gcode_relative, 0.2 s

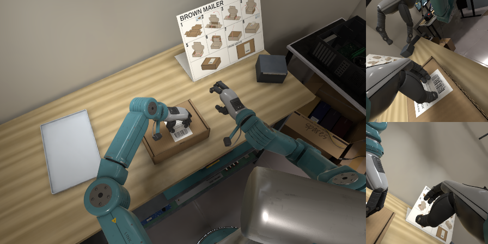R 560 -164 200, 68 2 -73, 73 -10 68, 47, tips 15 16 124, 21 77 125, 4 78 126. L 578 -20 93, 0 -1 -100, 3 100 -1, 37, tips 15 -20 125, 21 -73 126, 4 -73 125. Base. Camera 180 175 913, 43 -23 -87, -49 -87 -1

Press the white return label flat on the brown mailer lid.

T1 G91 G1 X0.0 Y0.0 Z0.0 A0.0 B0.0 C0.0 S46.4
T2 G91 G1 X-0.1 Y0.4 Z5.3 A0.0 B0.0 C0.0 S37.0
